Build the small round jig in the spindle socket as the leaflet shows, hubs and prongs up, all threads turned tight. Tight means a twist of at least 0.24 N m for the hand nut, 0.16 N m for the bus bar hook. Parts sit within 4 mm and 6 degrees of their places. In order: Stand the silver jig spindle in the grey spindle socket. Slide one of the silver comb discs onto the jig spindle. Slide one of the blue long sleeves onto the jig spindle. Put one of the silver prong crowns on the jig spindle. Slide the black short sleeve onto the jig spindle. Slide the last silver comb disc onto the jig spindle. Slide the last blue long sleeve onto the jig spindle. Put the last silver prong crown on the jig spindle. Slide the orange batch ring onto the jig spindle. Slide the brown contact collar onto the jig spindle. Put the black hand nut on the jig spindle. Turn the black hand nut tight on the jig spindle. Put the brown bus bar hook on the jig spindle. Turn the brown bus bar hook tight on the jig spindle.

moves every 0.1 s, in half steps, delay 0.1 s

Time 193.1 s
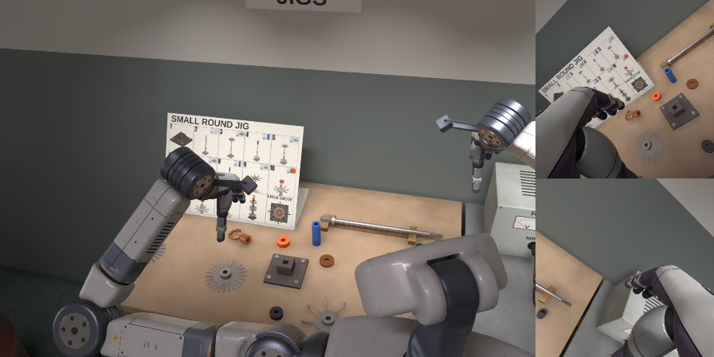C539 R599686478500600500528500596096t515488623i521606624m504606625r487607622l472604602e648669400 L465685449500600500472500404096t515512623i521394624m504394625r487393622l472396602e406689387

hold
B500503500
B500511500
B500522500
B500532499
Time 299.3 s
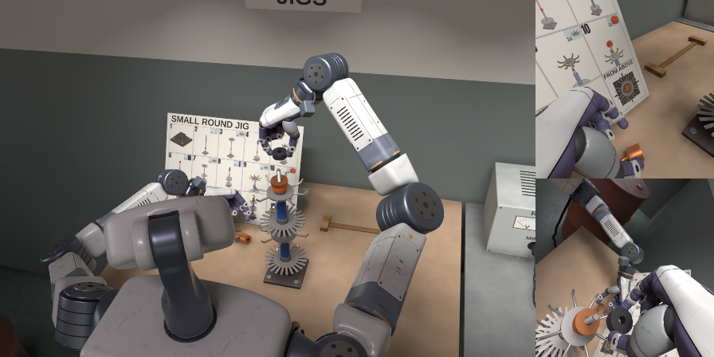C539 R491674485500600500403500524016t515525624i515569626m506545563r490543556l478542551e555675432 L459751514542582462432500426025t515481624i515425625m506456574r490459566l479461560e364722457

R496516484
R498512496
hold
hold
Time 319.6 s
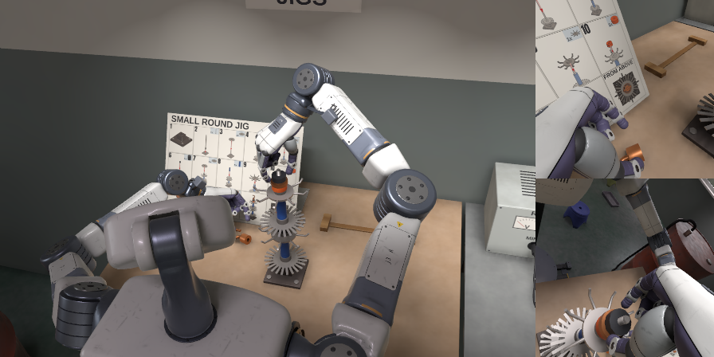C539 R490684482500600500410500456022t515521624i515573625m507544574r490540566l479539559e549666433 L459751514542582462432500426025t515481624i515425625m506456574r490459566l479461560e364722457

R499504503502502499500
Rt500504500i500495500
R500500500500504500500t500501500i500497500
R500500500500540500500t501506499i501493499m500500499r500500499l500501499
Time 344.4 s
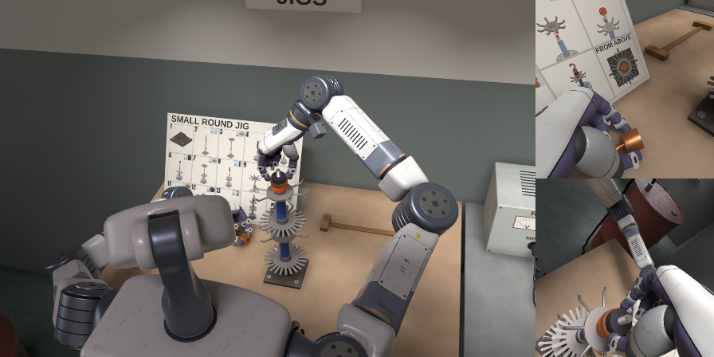C539 R490686482500600500400500497017t515524624i515569626m506543574r490540566l479539559e558672429 L460765512542582462433500426012t516473624i516436626m507455563r490457556l478458551e366727454

R500500500500510500500t500503499i500495498
R500500500500550500500t501514497i502487496m500500498r500500498l500501498
R502500499500590500500t503524493i504479492m500500497r500500497l501500497
R504498498501586502500t504527491i504476491l501500497e550472453
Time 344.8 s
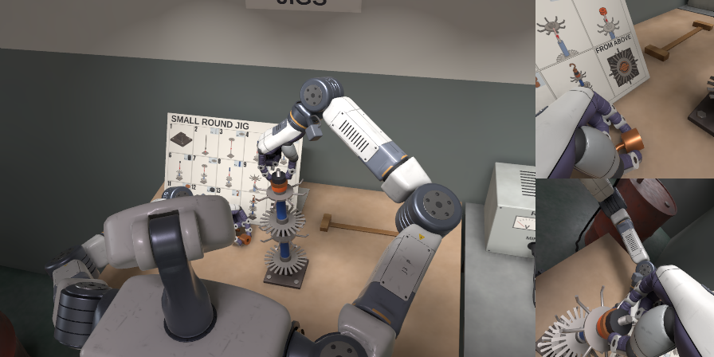C539 R490686483501600500402501521015t514524624i515566625m506543573r490540565l479539558e564670424 L460765513543582462433501426012t516473624i516436626m507455563r490457556l478458551e366727454

R501498497501564502500i504475491m500500497r500500497l501501497
R498498501501550502500i503475491m500500497r500500497l501500498
R498498501500546500500t504525492m500500497l500500498
R500498500500548500500m500500497r500500497l500500498
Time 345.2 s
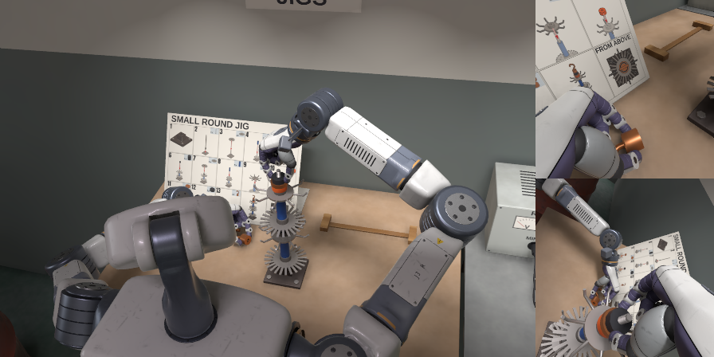C539 R490686482500600500422500563014t514526624i516566625m506544569r490540561l479540555e569665419 L460765513542582462433500426012t516472624i516436626m507455563r490457556l478458551e366727454

R499498498502548499500
R499498498502548499500m500500497r500501497l500501498
R500498500500548500500e494466489
R500498500500548500500t505525492m500500497l500501498
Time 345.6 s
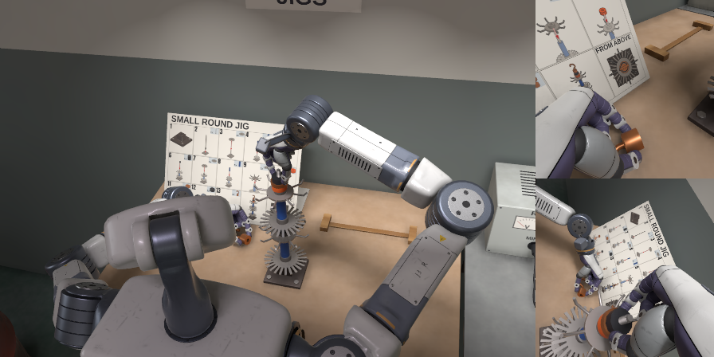C539 R490686482501600500448500586014t514526624i515566625m506544566r491541558l479540553e569659417 L460765513542582462433500426012t516472624i516436626m507455563r490457556l478458551e366727454

R499498498500546500500m500501498r499501499
R499498498500546500500
R500498500500548500500
R500498500500548500500m500501499r500501499l500501500
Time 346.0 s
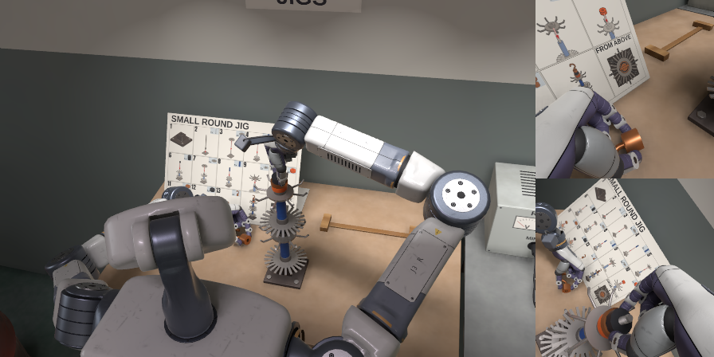C539 R490686482500600500480500598015t514526624i515566625m506544563r490542557l478541551e565653417 L460765513542582462433500426012t516472624i516436626m507455563r490457556l478458551e366727455

R499498498500548500500e472466504
R499498498500548500500
R499498498502548499500
R500498500502548499500
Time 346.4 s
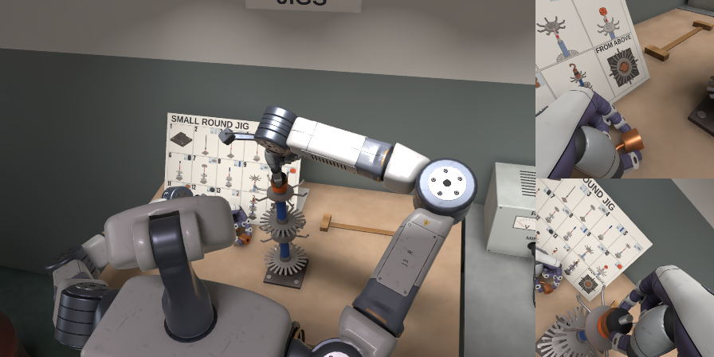C539 R490686482500600500514500599015t513526624i515566625m506545563r490542556l478542551e559647418 L460765513542582462433500426012t516472624i516436626m507455563r490457556l478458551e366727455

R500498500500548500500
R500498500500548500500
R499498498500546500500
R501498497500536500500t509525492r500501499e468482508
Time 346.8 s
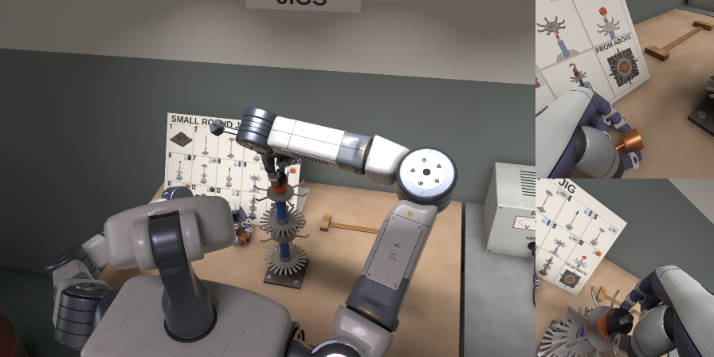C539 R490686483500600501547499588015t511526624i515566625m506545562r490542556l478542551e551643421 L460765513542582462433500426012t516472624i516436626m507455563r490457556l478458551e366727455

R501498497500524500500
R501498497500518500500
R501498497500516500500
R499498498499516498500t511525492i504475491
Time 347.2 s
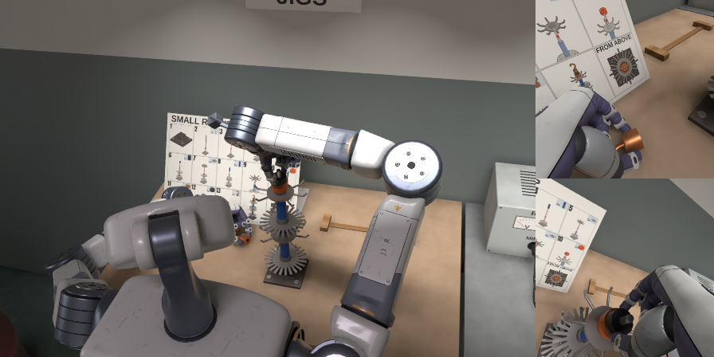C539 R490686482500600501561499579015t511526624i515566625m506545562r490543556l478542551e548641422 L460765513542582462433500426012t516472624i516436626m507455563r490457556l478458551e366727454

R500498500499518498500
R500498500500518500500
R501498497500516500500
R501498497500516500500t512525492e483486498
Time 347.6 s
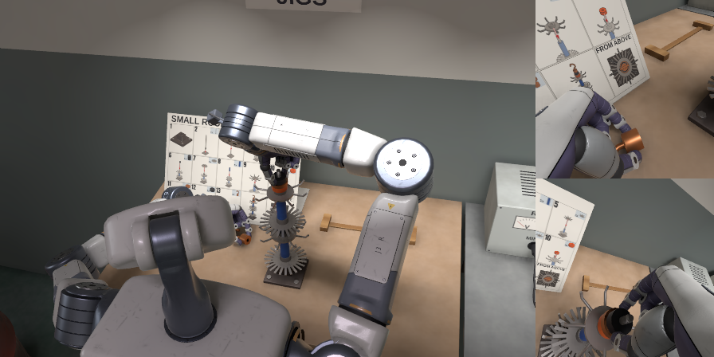C539 R490686483501600501570499572015t511526624i516566625m506545563r490543556l478542551e545641423 L460765513542582462433500426012t516472624i516436626m507455563r490457556l478458551e366727454

R499498498500518500500
R499498498500518500500e478480496
R499498498500518500500t513526492
R500496500500518500500
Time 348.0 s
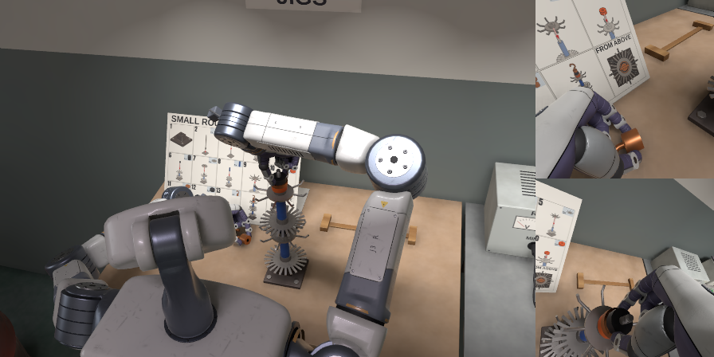C539 R490686482501600501577499564015t511526624i516566625m506545562r490543556l478542551e541637422 L460765513542582462433500426012t516472624i516436626m507455563r490457556l478458551e366727454

R499498498500518500500e482492501
R499498498500518500500t514526491
R499498498500518500500e479484495
R499500498500500500500e500500500
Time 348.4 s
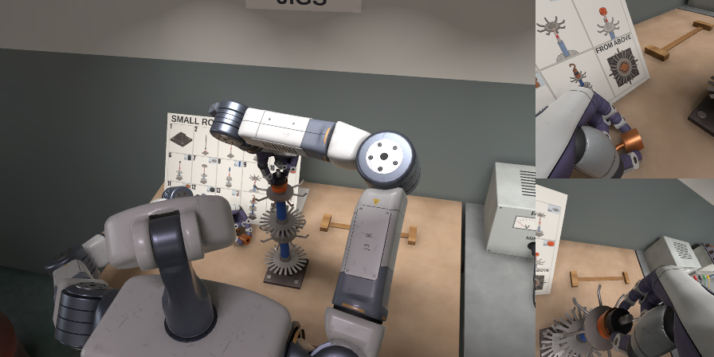C539 R490686482501600500584499554015t512526624i516566625m506545562r490543556l478542551e537635422 L460765513542582462433500426012t516472624i516436626m507455563r490457556l478458551e366727454

hold
hold
hold
Rt514526491
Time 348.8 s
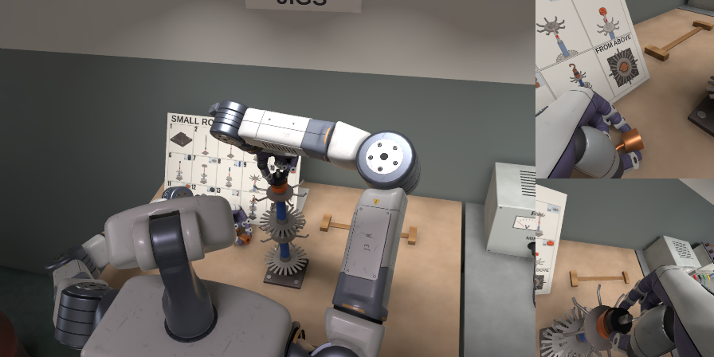C539 R490686482501600501583499556015t513526624i516566625m506545562r490543556l478542551e539636423 L460765513542582462433500426012t516472624i516436626m507455563r490457556l478458551e366727454

Rt513525492i503476492
Rt507512497i501488497
Rt499500500i499500500
Rt499497500i499502500
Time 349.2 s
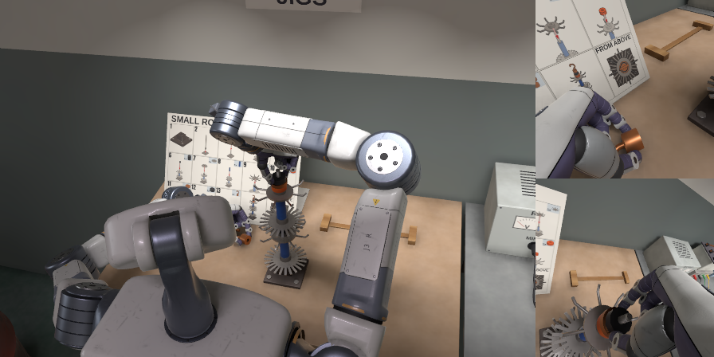C539 R490686482501600501583499556016t513525624i517567626m506545562r490543556l478542551e539636423 L460765513542582462433500426012t516472624i516436626m507455563r490457556l478458551e366727454

Rt500496500i499504500
Rt502489500i500511500m500499503r500498502l500499502
R500500500500500500500t502478500i499525499m500498507r500499504l501498503
R500490500t502473500i499528499m500498507r500497504l501498506e496490493
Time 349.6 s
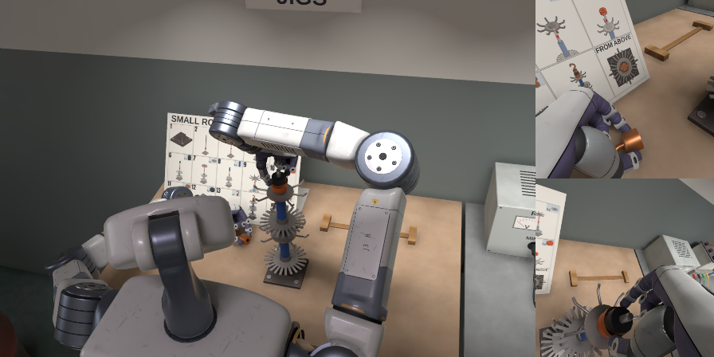C539 R490686482501600501583499556034t513514624i516581626m506544566r490542558l478541553e538636423 L460765512542582462433500426012t516472624i516436626m507455563r490457556l478458551e366727454

R500474500i499519499m500499507r500499506l500500504e489474483
R507454496499492503500t501490500m500500505r500499503l500500503e503468471
R517440493498476505500r500500502l500500502e531476465
R535442488495456512500m500501502r500500502e569496460
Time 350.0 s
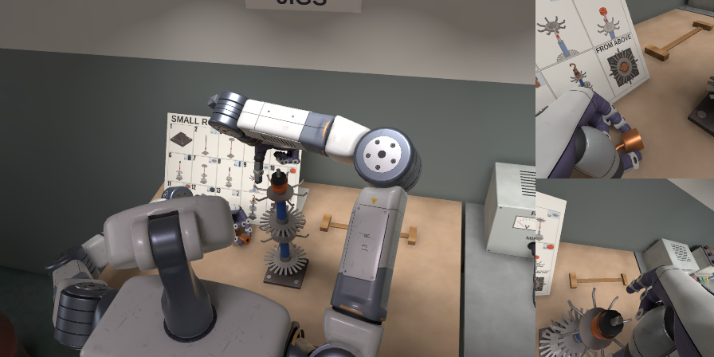C539 R491677482499600500578501562063t515494624i515600625m506543573r490540563l478540557e540631417 L460765513543582462433501426012t516472624i516436626m507455563r490457556l478458551e366727454

R546456484491434516500e600518457
R554466482486422517500r500500502l500500501
R556470481483418514500r500500502
R551470481480418509500
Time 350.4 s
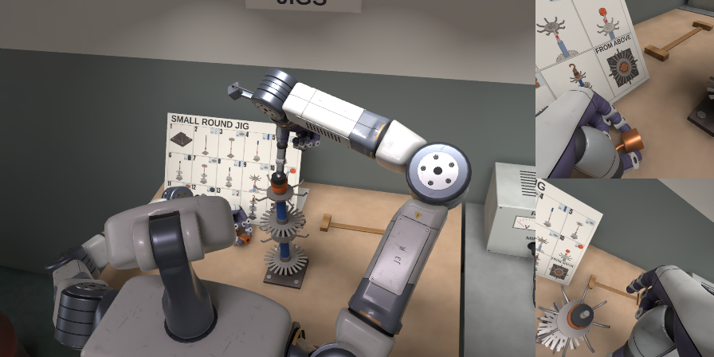C539 R501669477491599487536515592063t515494625i515600625m506544574r490540565l478540559e560637410 L460764512542582462433500426012t516472624i516436626m507455563r490457556l478458551e366727454

R550470482478418505500l501499501
R548470483478418501500e522526499
R549470481479418495500e507514505
R546470480481420490500e493508513
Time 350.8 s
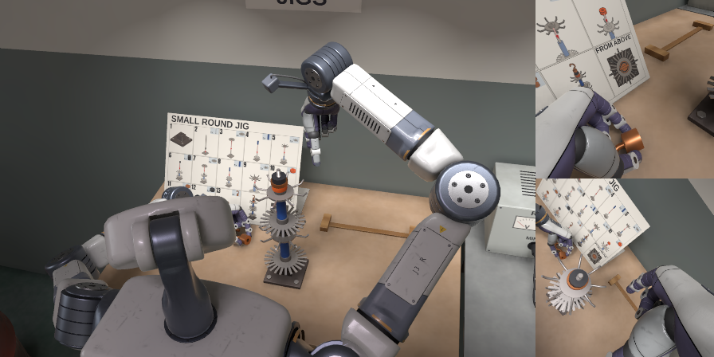C539 R512662473503595470479530593063t515494625i515600625m506544574r490540566l479539560e566644409 L460765513542582462433500426012t516472624i516436626m507455563r490457556l478458551e366727454

R541472480483424486500e486502517
R531480486487438489500e486498512
R521486489493458490500e490492503
R512492493497478495500e495490498
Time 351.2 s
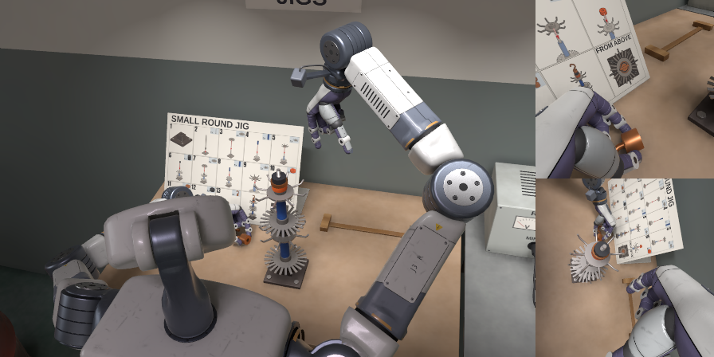C539 R520658470525591467444541572063t515494625i515600625m506544574r490540566l479539560e564643411 L460765513542582462433500426012t516472624i516436626m507455563r490457556l478458551e366727454

R505496497499492498500e496494497
hold
hold
hold
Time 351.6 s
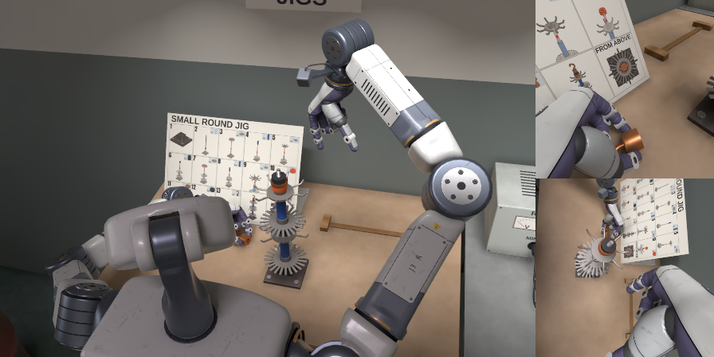C539 R521657469527591468442542570063t515494625i515600625m506544574r490540566l479539560e563643411 L460765513542582462433500426012t516472624i516436626m507455563r490457556l478458551e366727455

hold
Ri501501500m500500505r500500502
Rt500498500i503503500m499502523r499499515l501498506
Rt500495499i505505500m498525544r497515543l500502528
Rt500495498i505505499m498557543r496548553l496528546
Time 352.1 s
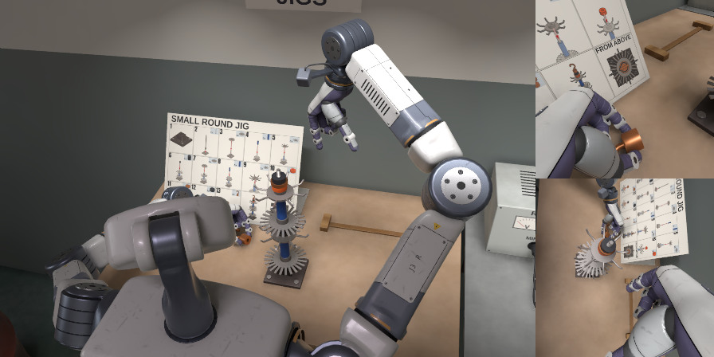C539 R521657469527591468442542570068t515492624i518603625m505547599r490539585l480536569e563643411 L460765513542582462433500426012t516472624i516436626m507455563r490457556l478458551e366727455

Rm499559526r498560538l492562536
Rm500532508r500551512l493558515
Rm500514500r501522500l497535497
Rt500499500m500505499r500511498l500512496
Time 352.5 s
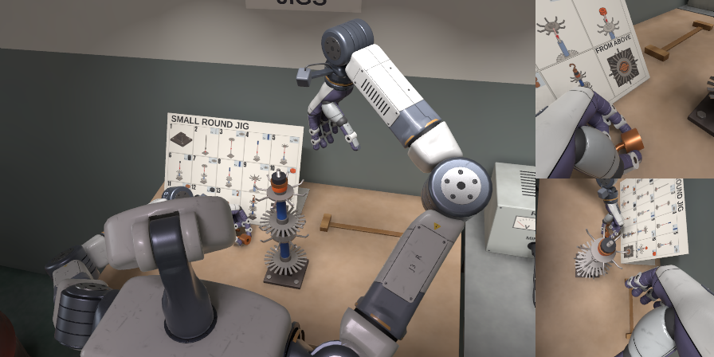C539 R521657469527591468442542570096t515488623i521606624m504602626r488602623l472598605e563643411 L460765513542582462433500426012t516472624i516436626m507455563r490457556l478458551e366727455

hold
Rl500504498
hold
L500492500
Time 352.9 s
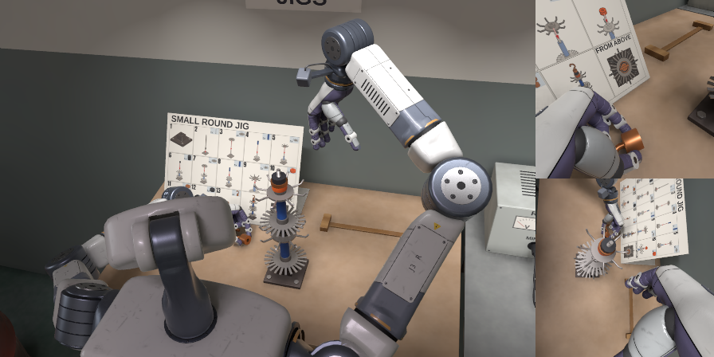C539 R521657469527591468442542570096t515487623i521606624m504606625r487607621l472603603e563643411 L460765512542582462433500426012t516472624i516436626m507455563r490457556l478458551e366727455

L500480500
L500456500
L499428498
L503406494517510502500
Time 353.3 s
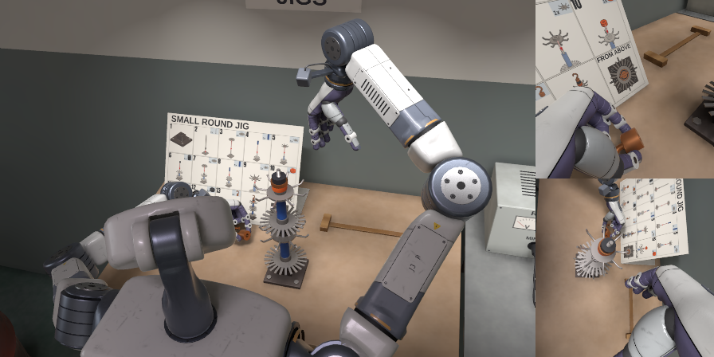C539 R521657469527591467442542570096t515487623i521606624m504606625r487607621l472604602e563643411 L460756512543582462433501426012t516472624i516436626m507455563r490457556l478458551e365724456

L509398486537520505500
L510394481551528506500
L509394479555530509500e485456510
L511396478555530509500e488456511
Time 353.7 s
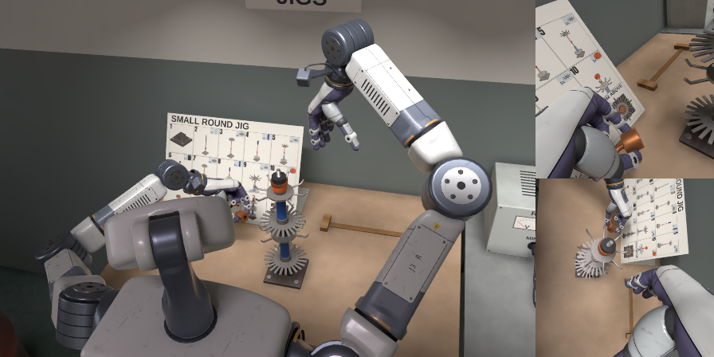C539 R521657469527591467442542570096t515487623i521606624m504606625r487607621l472604602e563642411 L462734510533593485421519442012t516473624i516436626m507455563r490457556l478458551e362716458

L511398478554530507500
L510398476556530506500
L510400476554530507500
L511404474554530507500
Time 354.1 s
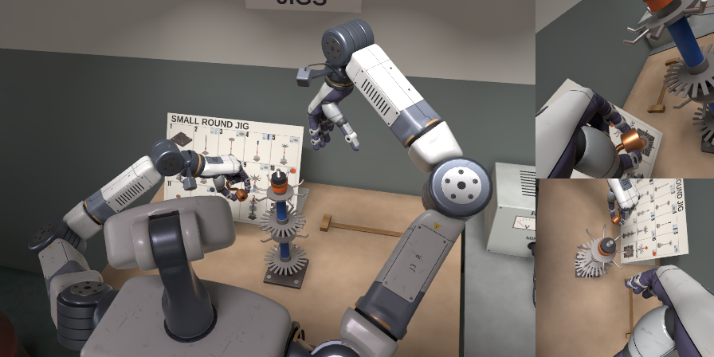C539 R521657469527591467442542570096t515487623i521606624m504606625r487607621l472604602e564642411 L464713506528595516410532472012t516473624i516436626m507455563r490457556l478458551e361708460

L515408469554530507500
L518414461554530507500
L521420455555530509500
L524428448554530507500
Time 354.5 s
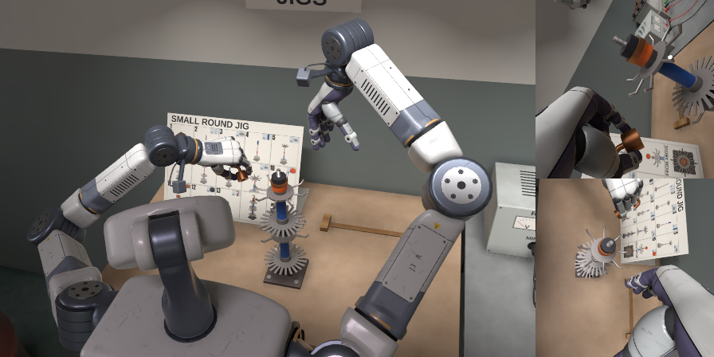C539 R521657469527591467442542570096t515487623i521606624m504606625r487607621l472604602e564642411 L467694500530583547405531505012t516473624i516436626m507455563r490457556l478458551e362702463

L529432444556530506500
L534438436556530506500
L535446431554530507500e517470514
L536454428552528508500t500482495
